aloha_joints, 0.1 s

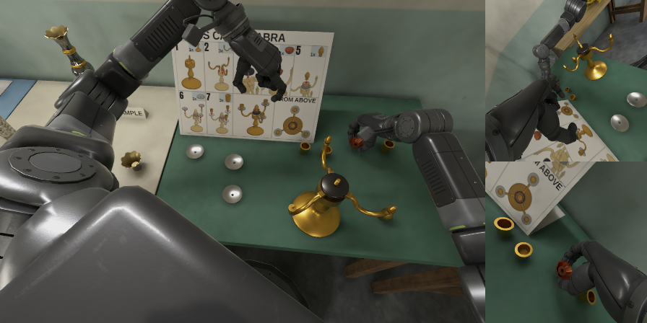R joints 54 8 -52 63 45 -58 -5, 591 17 34, 0 0 -100, 72 70 0, 32, tips 15 24 124, 23 72 125, 6 71 125, -10 41 57, -22 41 52. L joints 45 53 -24 104 95 -92 -41, 423 259 221, 0 -1 -100, -20 98 0, 40, tips 15 -9 116, 15 -84 117, 6 -44 74, -10 -40 66, -21 -39 59. Torso joints 294. Base. Head 35 57. Camera 69 43 610, 41 32 -85, 58 -82 -2
[0.794, 0.932, -0.423, 1.821, 1.662, -1.604, -0.714, 0.41, 0.015, -0.009, 0.116, 0.015, -0.084, 0.117, 0.006, -0.044, 0.074, -0.010, -0.040, 0.066, -0.021, -0.039, 0.059, 0.936, 0.135, -0.916, 1.102, 0.788, -1.012, -0.089, 0.34, 0.015, 0.024, 0.124, 0.023, 0.072, 0.125, 0.006, 0.071, 0.125, -0.010, 0.041, 0.057, -0.022, 0.041, 0.052, 0.294, 0.000, 0.000, 0.000, 0.616, 0.988]

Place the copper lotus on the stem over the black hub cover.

[0.793, 0.932, -0.422, 1.822, 1.662, -1.604, -0.714, 0.42, 0.015, -0.009, 0.116, 0.015, -0.084, 0.117, 0.006, -0.043, 0.074, -0.010, -0.040, 0.065, -0.021, -0.040, 0.059, 0.934, 0.185, -0.910, 1.267, 0.783, -1.114, -0.025, 0.18, 0.018, 0.055, 0.113, 0.022, 0.054, 0.121, 0.005, 0.056, 0.120, -0.010, 0.042, 0.056, -0.021, 0.042, 0.051, 0.294, 0.000, 0.000, 0.000, 0.616, 0.988]
